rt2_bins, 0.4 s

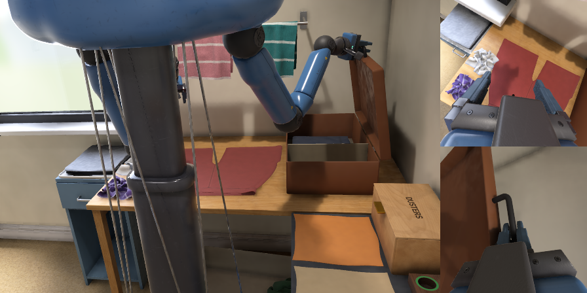R 607 -632 1266, 62 -77 -15, -1 -19 98, 16. L 489 145 1106, 57 21 -80, 34 -94 0, 94. Base. Camera -977 -334 1516, 91 18 -38, 16 -98 -8

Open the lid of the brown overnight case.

0 128 120 129 128 128 128 215 128 128 128 128 128 128 0 128 128 128
